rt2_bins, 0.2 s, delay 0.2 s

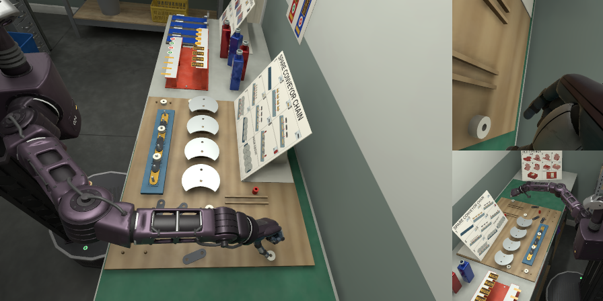R 603 -561 904, 33 -57 -75, 87 50 0, 23, tips 13 15 105, 13 63 105, 5 37 62, -8 34 55, -18 33 50. Base. Camera 371 -671 1527, 27 56 -78, 95 -30 11

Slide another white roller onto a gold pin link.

0 128 128 128 128 128 128 183 128 128 128 128 128 128 128 128 128 128 128 128 128 128 128 128 128 128
